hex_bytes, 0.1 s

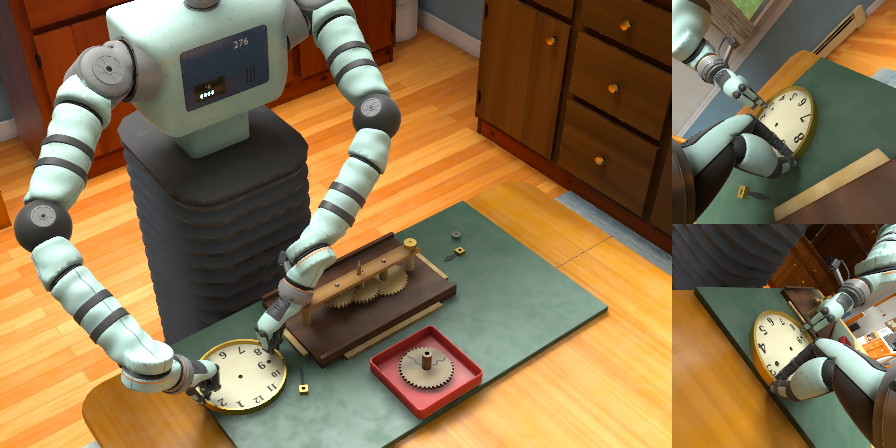R -272 1232 1023, 0 100 0, 71 0 71, 0, tips 13 34 104, 14 44 106, 6 36 55. L -156 1232 1141, 0 100 0, 71 0 71, 0, tips 13 -35 104, 14 -45 105, 5 -36 57. Base. Camera 1264, -2 63 77, 100 3 0

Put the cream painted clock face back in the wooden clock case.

7FF8007CD800800800FFF8008008008008008008008008007FF8007C1800800800FFE800800800800800800800800800800800800
